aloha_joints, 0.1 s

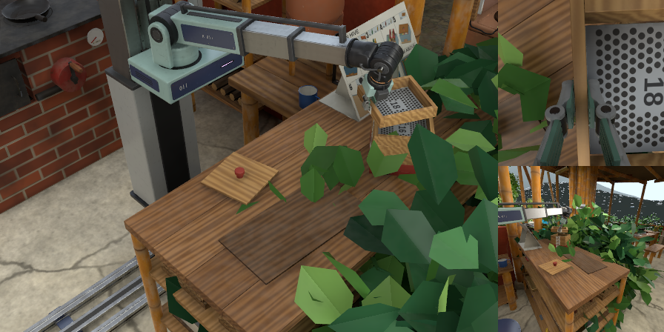R joints -11 97 156 154 18 -112 46, 726 203 1049, -32 24 -92, 51 86 4, 11. Torso joints 671. Base. Camera 1552 -1043 2082, -56 50 -66, 69 72 -4
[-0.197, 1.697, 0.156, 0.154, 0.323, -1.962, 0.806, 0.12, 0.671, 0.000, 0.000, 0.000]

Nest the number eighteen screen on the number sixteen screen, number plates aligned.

[-0.234, 1.701, 0.160, 0.158, 0.403, -1.880, 1.055, 0.00, 0.671, 0.000, 0.000, 0.000]
